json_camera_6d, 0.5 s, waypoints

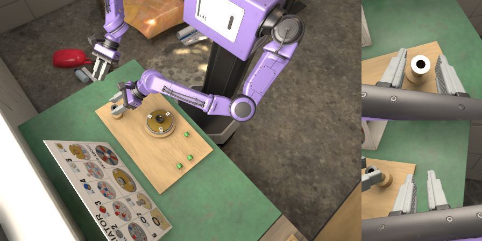R -337 -182 977, -42 87 26, -86 -47 20, 21. L -268 -58 964, -80 42 44, -22 -88 43, 48. Base. Camera 1714, 5 -45 -89
{"right": {"position": [-0.337, -0.182, 0.977], "rotation": [-0.294, 0.144, -0.945, -0.860, -0.472, 0.196], "gripper": 0.021}, "left": {"position": [-0.268, -0.058, 0.964], "rotation": [-0.560, -0.248, -0.791, -0.221, -0.875, 0.430], "gripper": 0.048}, "base": [0.000, 0.000, 0.000]}

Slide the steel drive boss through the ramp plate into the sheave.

{"right": {"position": [-0.336, -0.182, 0.976], "rotation": [-0.294, 0.144, -0.945, -0.860, -0.472, 0.196], "gripper": 0.021}, "left": {"position": [-0.269, -0.056, 0.965], "rotation": [-0.558, -0.248, -0.792, -0.220, -0.875, 0.430], "gripper": 0.025}, "base": [0.000, 0.000, 0.000]}
